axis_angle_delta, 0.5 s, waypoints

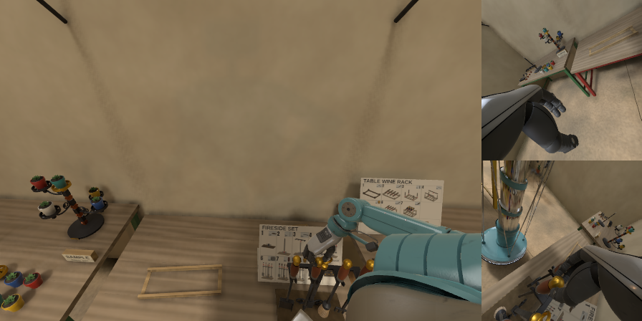R 193 -498 1077, -10 -16 -98, 55 82 -19, 19, tips 14 30 124, 22 65 126, 4 63 125. L 95 420 983, 0 0 -100, -100 0 0, 49, tips 15 -15 124, 21 -79 126, 4 -79 125. Base. Head -41 33. Camera 79 -58 1706, 64 -55 -54, -65 -76 0

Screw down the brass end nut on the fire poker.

right position: 0.3 0.1 0.0; rotation: 0.00 0.01 -1.00 60.6; gripper: 0.4; thumb: 0.2 1.4 -0.4; index: -0.1 -0.8 -0.2; middle: 0.0 -0.3 -0.1
left position: 0.0 0.0 0.0; thumb: 0.0 0.1 0.0; index: 0.0 0.0 0.0; middle: 0.0 0.0 0.0
base: 0.0 0.0 0.0
head: 0.1 0.0
